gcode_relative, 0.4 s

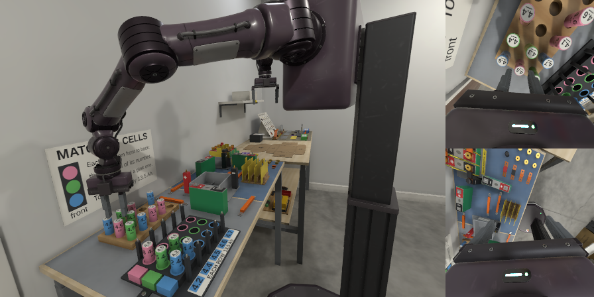R 381 -319 404, 0 0 -100, -82 -57 0, 110. L 513 465 98, 0 0 -100, -74 -68 0, 35. Base. Camera -94 710 407, 59 -78 -22, -80 -59 -5

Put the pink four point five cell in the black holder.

T1 G91 G1 X0.1 Y0.0 Z0.0
T2 G91 G1 X-0.1 Y0.0 Z-6.8 A-0.1 B0.1 C1.1 S34.9
